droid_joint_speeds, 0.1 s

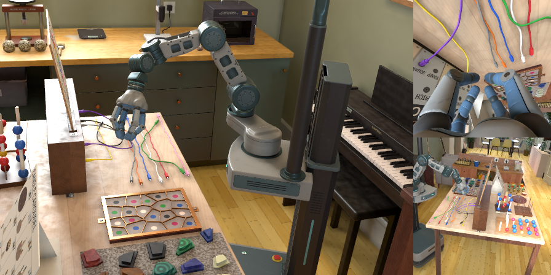R joints 52 -72 25 93 -40 39 -78, 533 192 128, 5 55 -83, -66 65 39, 22, tips 0 -21 157, 21 0 158, 0 21 158, -21 0 157. Torso joints 553. Base. Camera 37 1670 925, 12 -88 -45, -98 -17 7

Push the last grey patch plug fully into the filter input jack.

[-0.35, 0.09, 0.30, -0.23, -0.16, 0.21, -0.30, 0.86, 0.000, 0.000, 0.000, 0.000, 0.000, 0.000, 0.000, 0.000, 0.000, 0.000, 0.000, 0.000, 0.000, 0.000, 0.000, 0.00]
